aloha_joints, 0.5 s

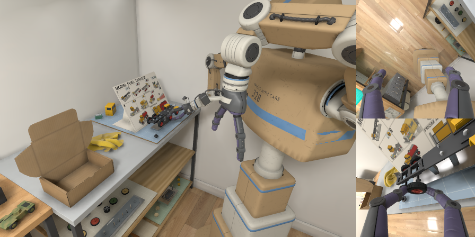R joints 44 81 -125 115 63 -36 -144, 339 -516 93, 83 -24 -51, -56 -45 -70, 37, tips 0 -24 145, 0 29 146. L joints 135 20 -108 99 -84 41 -106, 365 187 378, 0 0 -100, 0 -100 0, 126, tips 0 75 146, 0 -74 147. Torso joints 610. Base. Camera 634 617 690, -26 -85 -46, -96 27 3
[2.354, 0.355, -1.880, 1.721, -1.460, 0.712, -1.851, 1.00, 0.000, 0.075, 0.146, 0.000, -0.074, 0.147, 0.768, 1.415, -2.184, 2.013, 1.095, -0.637, -2.520, 0.29, 0.000, -0.024, 0.145, 0.000, 0.029, 0.146, 0.610, 0.000, 0.000, 0.000]

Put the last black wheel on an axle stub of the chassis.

[2.354, 0.354, -1.879, 1.721, -1.460, 0.712, -1.850, 1.00, 0.000, 0.075, 0.146, 0.000, -0.074, 0.147, 0.719, 1.313, -2.188, 1.967, 1.209, -0.669, -2.684, 0.19, 0.000, -0.017, 0.144, 0.000, 0.018, 0.144, 0.610, 0.000, 0.000, 0.000]
